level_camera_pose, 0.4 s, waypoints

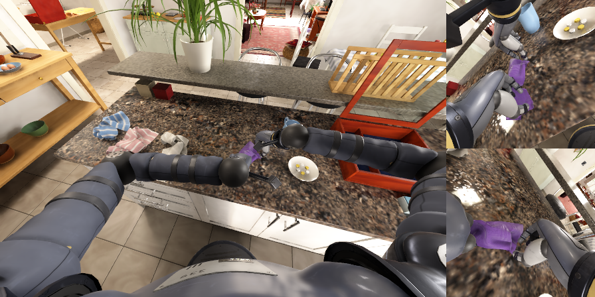R 157 508 385, 0 100 0, -33 0 95, 11, tips 15 28 124, 15 65 125, 6 44 74, -10 40 66, -22 39 60. L 72 507 273, 0 100 1, -32 1 -95, 15, tips 15 -25 125, 15 -68 125, 6 -44 74, -10 -40 66, -22 -39 60. Base. Head -6 52. Camera 545, 0 78 62, 100 0 0
R539627346500600500467500595011t500500500i500500500m500500500r500500500l500500500 L518627318500600501468501405015t500500500i500500500m500500500r500500500l500500500 B500500500 E500500

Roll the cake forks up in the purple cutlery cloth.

R539633347500600501467499595011i500501500r500500501 L518633319501600501469502405016t500500499i500499500r500500501l501500501
